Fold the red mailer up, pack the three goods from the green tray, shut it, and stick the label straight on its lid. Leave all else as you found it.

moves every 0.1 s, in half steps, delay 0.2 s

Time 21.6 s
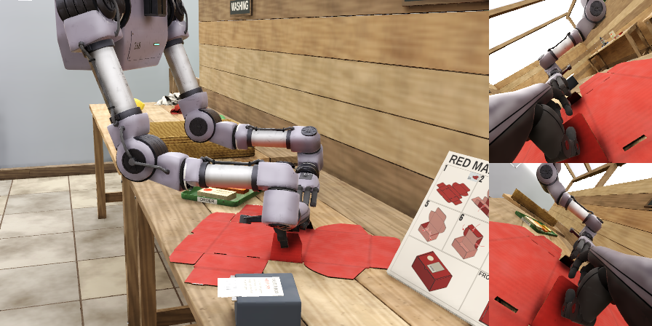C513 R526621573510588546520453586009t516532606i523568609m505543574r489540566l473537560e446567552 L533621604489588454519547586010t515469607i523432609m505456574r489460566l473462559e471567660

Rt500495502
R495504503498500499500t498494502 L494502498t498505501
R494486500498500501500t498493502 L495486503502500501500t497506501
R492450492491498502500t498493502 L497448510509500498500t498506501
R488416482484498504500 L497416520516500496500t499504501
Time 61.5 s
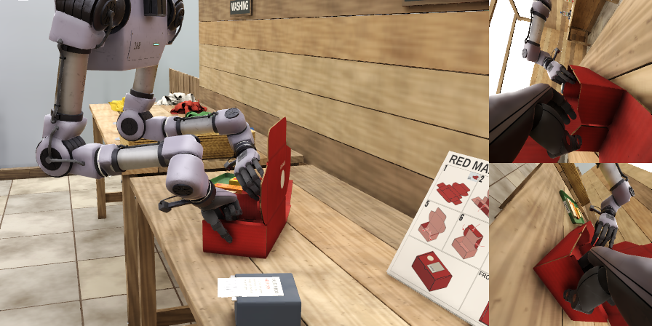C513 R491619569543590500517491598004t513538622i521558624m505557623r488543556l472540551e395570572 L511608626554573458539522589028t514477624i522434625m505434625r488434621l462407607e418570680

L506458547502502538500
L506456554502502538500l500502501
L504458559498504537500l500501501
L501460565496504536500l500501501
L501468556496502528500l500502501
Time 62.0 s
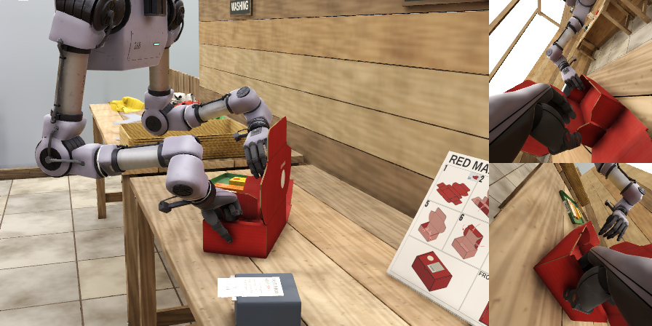C513 R491619569544590501517491598004t514539622i521558624m505557623r488543556l472540551e395570572 L511596639525588460531532589024t515473624i522434625m505434625r487433621l462406607e433567703

L502478540499500520500
L501490519l500502501
Ll500502501
L498502499l501503501
hold
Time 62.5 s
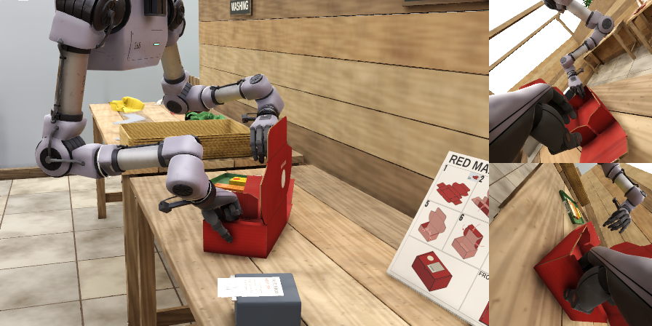C513 R492619569544590501517491598004t514539622i521558624m505557623r488543556l472540551e395570572 L511589651504591458525540588024t515473624i522433625m505434625r487433621l463409608e445555726

Ll500502500
Ll500498499
Ll500501500
L499502502l501503500
Ll500499499
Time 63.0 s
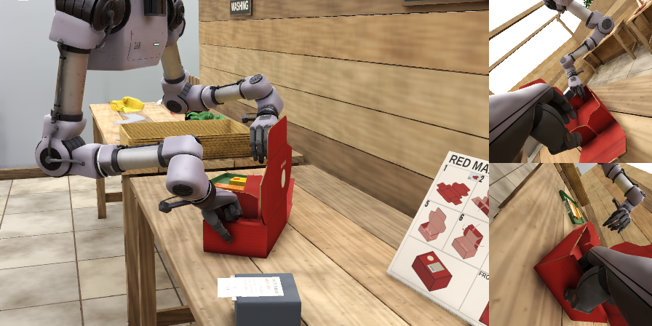C513 R491619569544590501517491598004t514539622i521558624m505557623r488543556l472540551e395570572 L510589651504591458525540588024t515473624i522433625m505434625r487433621l464415610e445555726

Ll500499499
Ll500501499
Ll500502499
Ll499498498
R501504502 Ll499496498 B499500500
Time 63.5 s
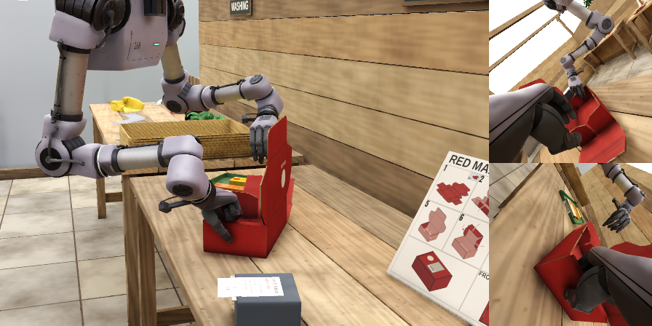C513 R491619569544590501517491598004t514539622i521558624m505557623r488543556l472540551e395570572 L510589651504591458525540588024t515473624i522433625m505434625r487433621l466422612e445554726

R504504501 L502500501l499498498 B498500499
R508504502 L506500502l500500499 B497500498
R510504503 L508500500l500502499 B496500498
R512504501502498501500 L508500500l501503499 B495500498
R514504502 L510500501500498500500l501503500 B494500498
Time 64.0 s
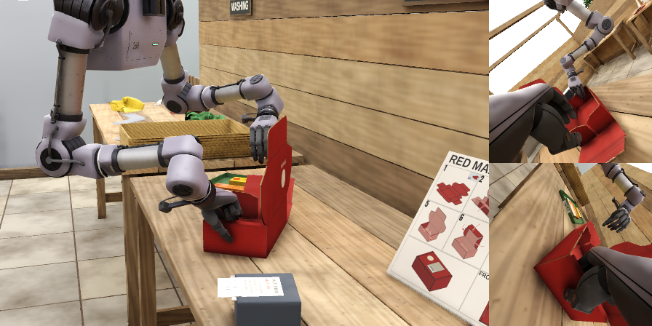C513 R492619569544590501517491598004t514539622i521558624m505557623r488543556l472540551e395570573 L510589651504591458525540588024t515473624i522433625m505434625r487433621l465421610e445555726

R516504502 L512500501l501503500 B493500497
R518504503 L514500504 B492500496
R520504503502498501500 L516500502500498500500l501503500 B491500496
R522504504 L516500502 B490500496
R522504502502498501500 L516502502500498500500l501503500 B490500495
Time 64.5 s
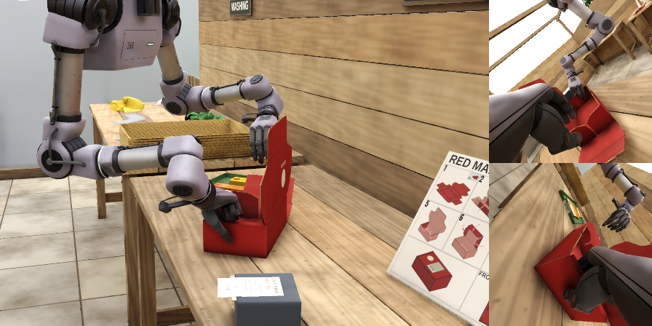C513 R492619569544590501517491598004t514539622i521558624m505557623r488543556l472540551e395571573 L511589651504591458525540588024t515473624i522433625m505434625r487433621l466425609e444556725

R524504502 L520500503500498500500l501503500 B489500494
R526504503500498500500 L520500503500498500500 B488500494
R530504504 L520500503500498500500l501503500 B487500494
R530504504502498501500 L522500504500496500500 B486500494
R531504502502496501500 L524500502l501502500 B486500494
